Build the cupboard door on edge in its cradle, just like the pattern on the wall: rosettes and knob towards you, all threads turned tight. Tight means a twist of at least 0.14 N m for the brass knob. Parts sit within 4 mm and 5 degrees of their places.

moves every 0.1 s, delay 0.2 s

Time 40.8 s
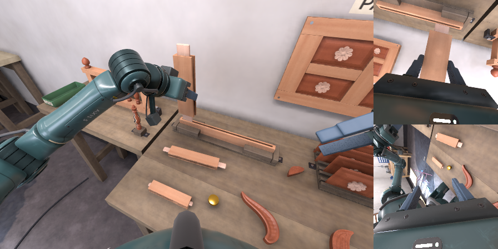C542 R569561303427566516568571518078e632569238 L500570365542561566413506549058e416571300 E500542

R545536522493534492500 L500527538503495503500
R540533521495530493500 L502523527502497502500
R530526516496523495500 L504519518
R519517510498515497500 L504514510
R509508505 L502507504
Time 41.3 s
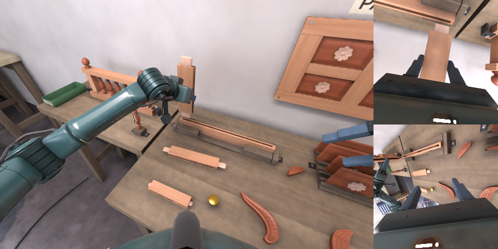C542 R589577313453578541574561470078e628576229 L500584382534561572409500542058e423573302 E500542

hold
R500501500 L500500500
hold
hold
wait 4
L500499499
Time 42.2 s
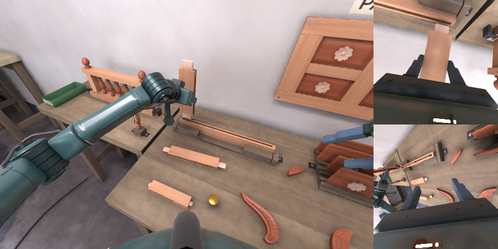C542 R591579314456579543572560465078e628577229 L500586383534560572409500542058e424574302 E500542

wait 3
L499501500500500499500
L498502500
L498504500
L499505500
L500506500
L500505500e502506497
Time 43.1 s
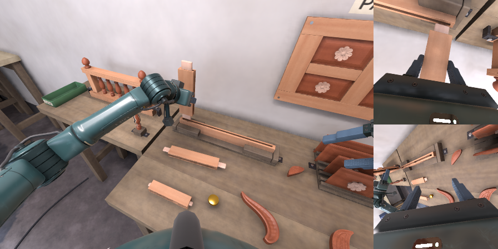C542 R591579314456579543572560466078e628577229 L500587383534560572409501542058e423575301 E500542

L500505500
L500505500
L500506500
L500506500
L500506500
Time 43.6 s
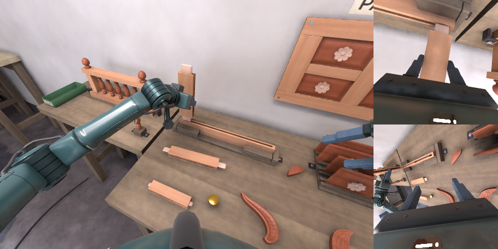C542 R591579314456579543572560466078e628577229 L500590383534560572409501542058e423577300 E500542

L500506500
L500509499
L500511499
hold
L500502500
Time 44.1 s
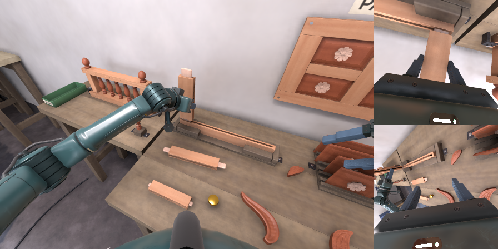C542 R591579314456579543572560465078e628577229 L500594383534560572409500542058e423579299 E500542

hold
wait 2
L501500500500500500518
hold
hold
L499500500
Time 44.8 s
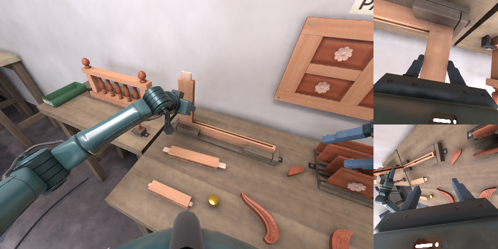C542 R591579314456579543572560466078e628577229 L500595383534560572409501542063e424579299 E500542

hold
hold
hold
hold
hold
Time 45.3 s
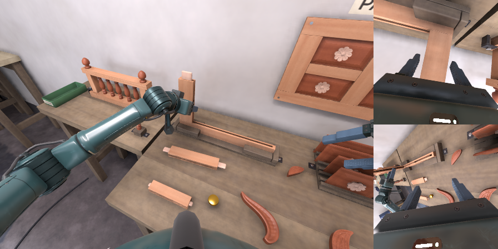C542 R591579314456579543572560466078e628577229 L500595383534560572409501542076e423579299 E500542

L500499499
L497494493
L493489485500499499484
L489485477497498498500
L489487473493497496500
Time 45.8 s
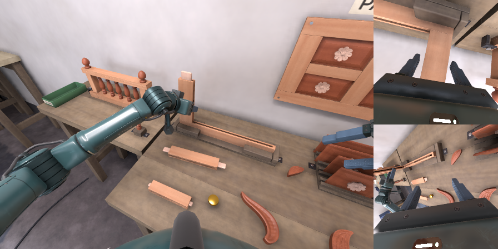C542 R591579314456579543572560466078e628577229 L499593381534560572409501542076e421579298 E500542

L494501476485493491500
L500518481476488485500
R500500500 L504526484471485483500e514514497
L504525484469483484500e516514498
L504523482469482485500
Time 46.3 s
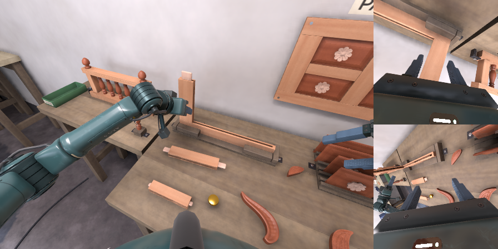C542 R591579314456579543572560466078e628577229 L496594370536571560407525527060e420581296 E500542

L504520482469481486500
L503517481469480487500
L503513481470479489500
L503510480470479490500
L503507480469479491500e515507498
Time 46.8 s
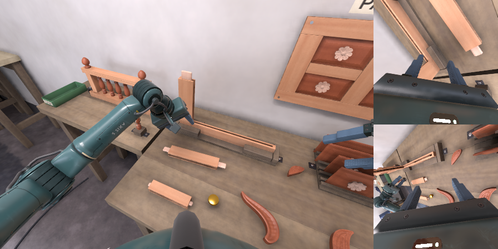C542 R591579314456579543572560465078e628577229 L498604360543586529417550474060e426586295 E500542

L502504482469478492500
L503502482469478494500
L503499483469478495500
L504496484469478496500
L505498486473481497500
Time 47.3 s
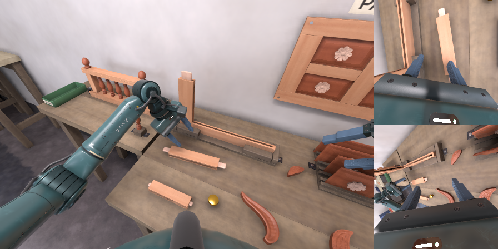C542 R591579314456579543572560466078e628577229 L500607350550586498445531423060e433588295 E500542

L506503489479486498500e503501500
L508511492488492498500e500503498
L509516495
L507512497499499500500
hold
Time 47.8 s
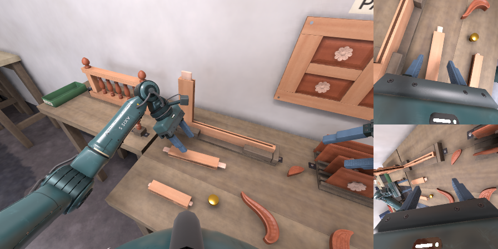C542 R591579314456579543572560465078e628577229 L503609344557580481468500405060e435590294 E500542

hold
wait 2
L503508499
L508516498
L512522496499500499500
L513523496
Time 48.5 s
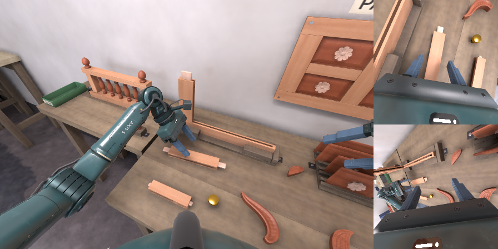C542 R591579314456579543572560466078e628577229 L505613344557580481468500405060e436591293 E500542

L513522495
L512517496
L507509498
L502504499
hold
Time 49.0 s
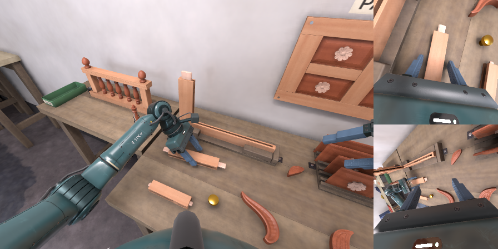C542 R591579314456579543572560466078e628577229 L512623342558579480468499405060e440594291 E500542

L500500500500500500460
L500500500500500500460
L500500500500500500460
L500499500500500500460
L500500500500500500460
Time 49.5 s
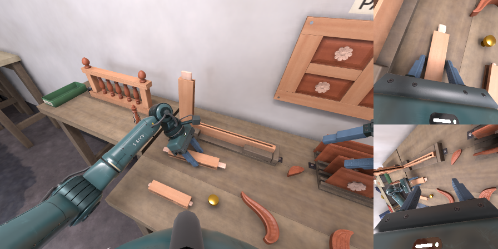C542 R591579314456579543572560466078e628577229 L512624342558579480468499405043e440594291 E500542

hold
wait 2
L500491500
L500482500
L500472500
L500466500e502492507
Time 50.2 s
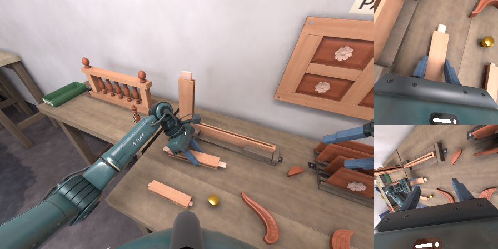C542 R591579314456579543572560466078e628577229 L512620342558579480468500405040e439593292 E500542

L500460500e503490509
L500460500e503488510
L500466500
L500476500
L500487500
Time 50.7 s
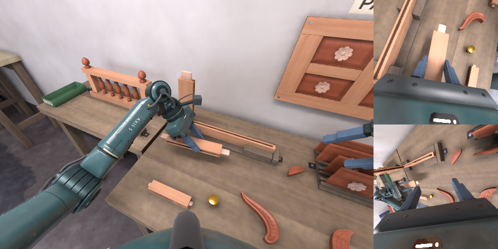C542 R591579314456579543572560466078e628577229 L512602342558579480468500405040e440588296 E500542

hold
hold
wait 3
L500501500
hold
hold
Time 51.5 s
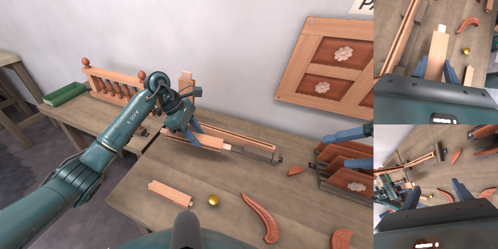C542 R591579314456579543572560466078e628577229 L512599342558579480468499405040e440586297 E500542

L500500500
hold
B499499500
B498496500
B495489501
B492481501
B489474502
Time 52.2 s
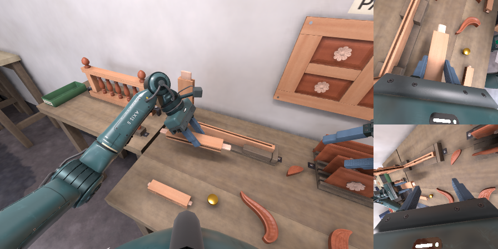C542 R591579314456579543572560465078e628577228 L512599342558579480468499405040e441586297 E500542

B487469502
B486467503
B486467502
B486468502
B488472502
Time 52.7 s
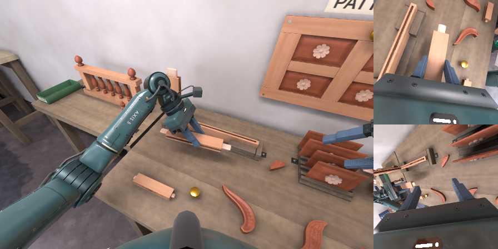C542 R591579314456579543572560466078e628577229 L512599342558579480468499405040e440586297 E500542

B490478502
B494486501
B497494500
hold
hold
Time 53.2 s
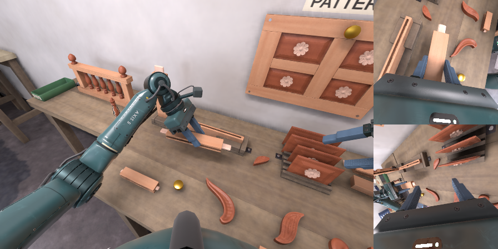C542 R591579314456578543572560466078e627577229 L512599342558579480468499405040e440586297 E500542

hold
hold
hold
hold
L504493502505503501500
L508486505511506503500
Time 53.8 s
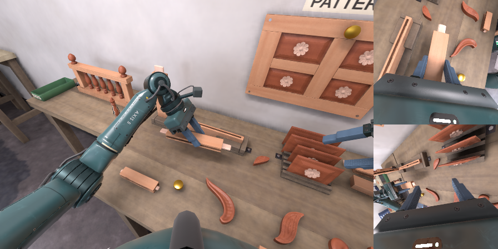C542 R591579314456579543572560466078e628577229 L512599342558579480468499405040e440586297 E500542

L515476508519511505500
L519470511525515507500
L521468513529518508500
L522470514531520509500
L522474514531520510500e515474511
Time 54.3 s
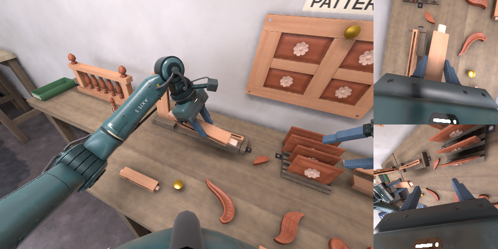C542 R591579314456579543572560465078e628577229 L519587346547588498448526419040e445576304 E500542

L522478512530521511500
L521483511529521511500
L520486511529521511500
L521490510529522512500
L522493508528522513500
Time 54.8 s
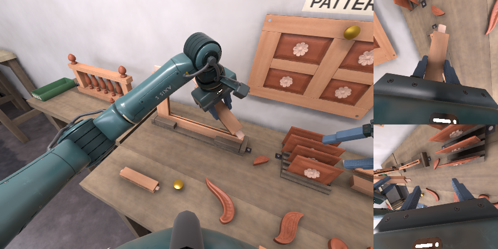C542 R591579314456579543572560466078e628577229 L530577353535588532418545465040e451563309 E500542

L521498506528522514500e507494501
L521502504528521514500e505495501
L522507502527521515500e504497500
L522510501526521515500
L520514501523519513500
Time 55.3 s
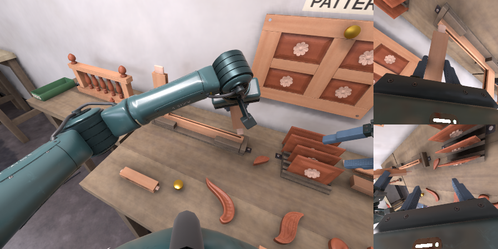C542 R591579314456579543572560465078e628577229 L542576356531573561405524520040e454558310 E500542

L517516502519515511500
L512517505511508506500e504498500
L508517508504503503500e505494501
L503511507e502495501
hold
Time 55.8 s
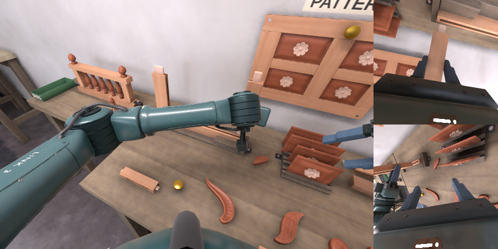C542 R591579314456579543572560465078e628577229 L550585358535560572410500544040e456557310 E500542

hold
hold
L500500500
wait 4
L500499500
L499499501
hold
hold
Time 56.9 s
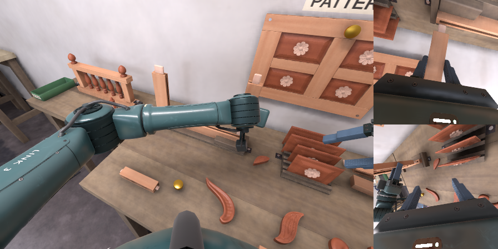C542 R591579314456579543572560466078e628577229 L550585359535561572410500544040e456556310 E500542

hold
L500501500500500499500
L499502501
L499505501
L500506500
L500506500
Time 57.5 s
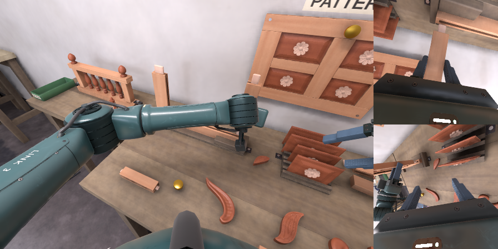C542 R591579314456579543572560466078e628577229 L549586360535560571410501544040e456557310 E500542

L500505500
L500505500
L500505500
L500506500
L500506500
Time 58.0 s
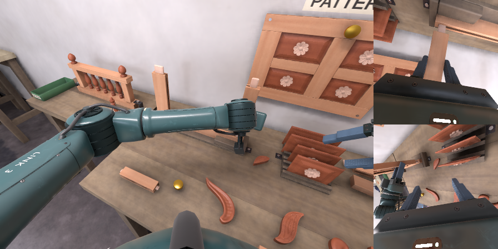C542 R591579314456579543572560466078e628577229 L549589360535560572410500544040e456558310 E500542

L500506500
L500506500
L500509500
L500510500
L500507500
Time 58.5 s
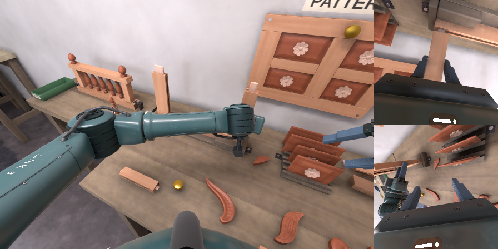C542 R591579314456579543572560466078e628577229 L549593360535561572410500544040e456560309 E500542

L500503499
hold
hold
hold
L500501500499500500518
hold
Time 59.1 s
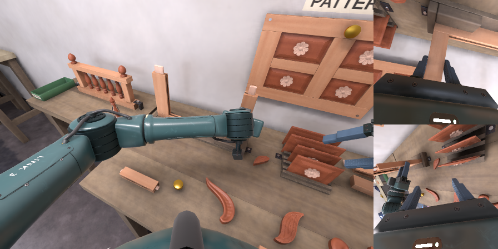C542 R591579314456579543572560466078e628577229 L549595360535560572410500544040e456561309 E500542

hold
hold
hold
hold
hold
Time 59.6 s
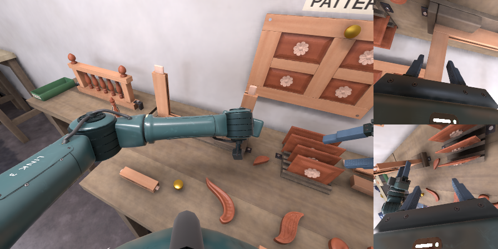C542 R591579314456579543572560466078e628577229 L549595360535561571410501544058e456561309 E500542

hold
hold
hold
Re494511507
Re488521513
Re485525517 L500500500
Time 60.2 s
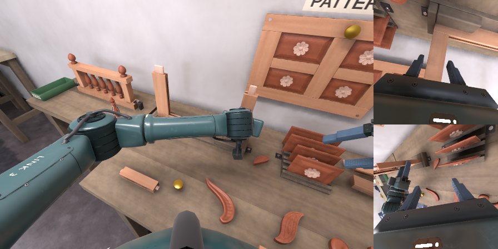C542 R591579314456579543572560465078e627578230 L549595360535561571410501544058e456561309 E500542

Re485524518
Re484523519
Re488516514
hold
hold
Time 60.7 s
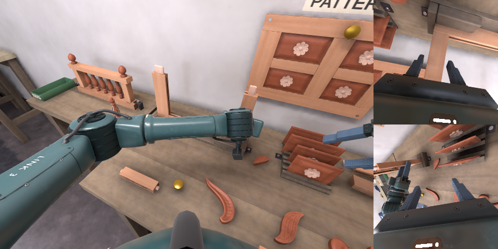C542 R591579314456578543572560466078e619590238 L549595360535561571410501544058e456561309 E500542

R502500500500500500490 L499499499
R510499502498502499500e508489497 L497495494
R520498505495506498500e518476494 L493489487
R536496509491510497500e528458491 L488483480500499499500
R549495512488513496500e532445492 L483481477498497497500
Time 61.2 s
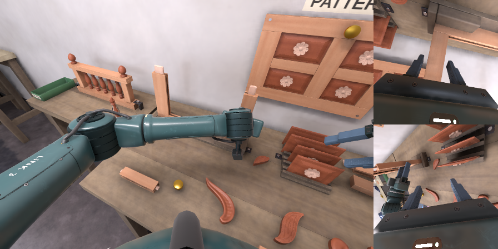C542 R594579315457580543572558463068e623586237 L549594358535561571410501544058e454561309 E500542

R559495514485517494500e528442500 L473484480493491490500
R562496514484519492500e521446508 L464491484488485483500
R564498515484522490500 L457497489485481477500
R565501515484524489500 L456499490484479475500
R565506513484528487500 L455499491483477475500e462528484
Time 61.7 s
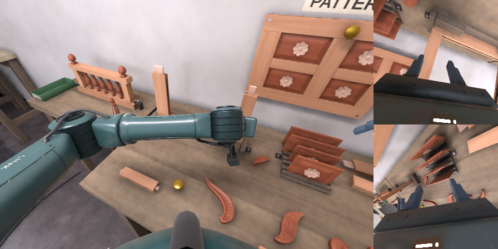C542 R621576322476592531562539432068e635557238 L536586348535563570406521529058e440565308 E500542

R564510511484531485500 L455500491482477475500e464529480
R556515509486532483500 L455500491482477476500
R548520508488531481500 L455500491483477477500
R538527506490531479500 L455500491483477477500
R529532503492531478500 L456500491482477477500
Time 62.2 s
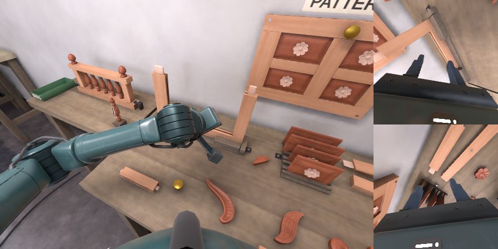C542 R652581328511599508523505403068e633520252 L512586342537567565424562480058e421578298 E500542

R519537499494531477500 L455500491482476477500
R512540497496529476500 L456499491483476478500
R506542495497524477500 L456500491482476479500
R503541494499519481500 L456500491482476479500e473510468
R505533493500512489500 L455500491482475479500
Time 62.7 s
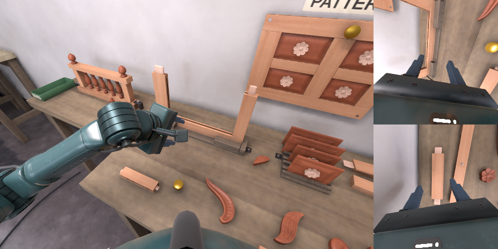C542 R664598329546587481469496405068e622518276 L489585337539570560471571436058e404585283 E500542

R508524494 L456499491482475480500
R506513496 L456499491482475480500
L456500491482475480500
L455500490482474481500e478497464
L455500490481474481500e482496465
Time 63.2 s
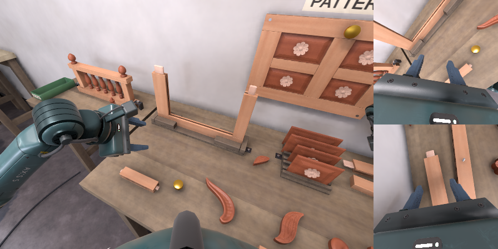C542 R666611326554580474456500410068e619524283 L466585332541573555529547416058e390586265 E500542

L455500491481474482500e484496465
L455500492481474482500e486496467
L455499491481473483500e490497470
L456499491481473483500e494500473
L458499491482474484500e497502477
